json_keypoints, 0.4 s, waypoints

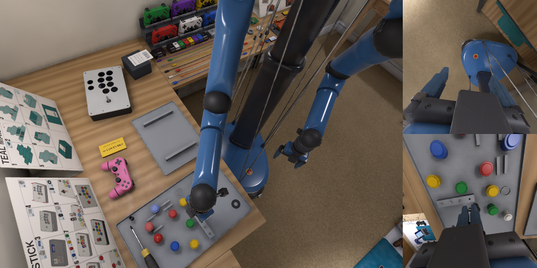R 589 -46 871, 0 0 -100, -44 -90 0, 8. L 180 216 792, 0 0 -100, 0 -100 0, 94. Base. Camera 739 -33 1734, -45 -15 -88, -45 89 8
{"right": {"points": [588.9, -46.2, 991.3, 595.6, -33.9, 871.3, 583.4, -59.0, 871.3]}, "left": {"points": [179.8, 216.3, 912.4, 179.7, 159.3, 792.4, 179.7, 273.3, 792.4]}, "base": [0.0, 0.0, 0.000]}

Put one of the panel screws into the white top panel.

{"right": {"points": [590.3, -46.3, 1019.6, 594.7, -37.7, 899.6, 586.0, -55.7, 899.6]}, "left": {"points": [179.8, 216.3, 912.5, 179.7, 159.3, 792.5, 179.7, 273.3, 792.5]}, "base": [0.1, 0.1, 0.000]}
